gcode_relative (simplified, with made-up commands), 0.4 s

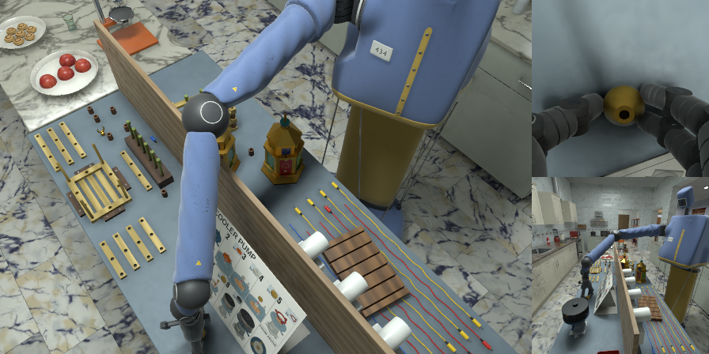R 993 -227 822, 0 0 -100, -81 -59 0, 33, tips 0 -27 176, 15 28 177, -15 28 178. Base. Camera 1218 123 2202, -50 -26 -83, -46 89 0

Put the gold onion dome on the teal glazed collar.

G91 G1 X0.5 Y-0.5 Z7.5 A0.1 B0.2 C0.0 S17.1
M100 (thumb) 0.0 1.4 -0.4
M100 (index) 0.0 -1.1 -0.3
M100 (middle) 0.0 -1.1 -0.3
